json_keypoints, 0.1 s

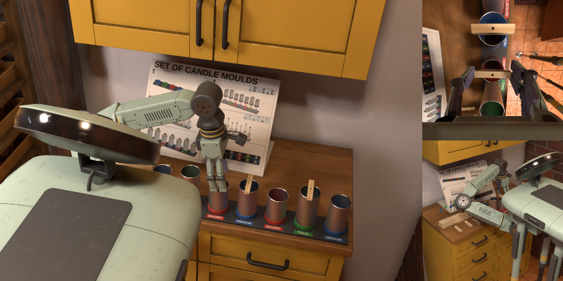R 530 -163 127, 1 -18 -98, -100 -1 -1, 71. Camera -478 -339 1017, 78 16 -60, 22 -97 3
{"arm": {"points": [528.3, -141.4, 245.5, 574.9, -162.9, 127.9, 484.2, -163.6, 127.1]}}

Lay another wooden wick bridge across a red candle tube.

{"arm": {"points": [528.4, -141.4, 243.5, 568.5, -163.1, 125.9, 490.6, -163.3, 125.1]}}
